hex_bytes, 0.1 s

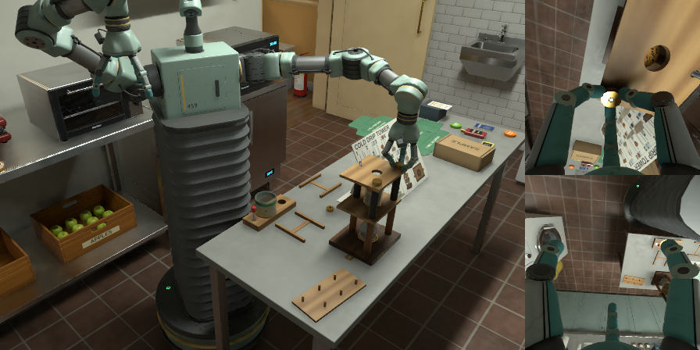R -356 394 1130, 0 100 0, 92 0 38, 142, tips 0 -82 147, 71 41 147, -71 41 147. L 436 701 1256, 0 100 1, -99 0 -11, 22, tips 0 18 143, 19 -9 145, -13 -12 144. Base. Camera 1001, 0 51 86, 100 1 0

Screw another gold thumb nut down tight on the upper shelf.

8008008008008008000008008008008008008008008008007FB7FB8017F78008FCCB7800800800800800800800800800800800800
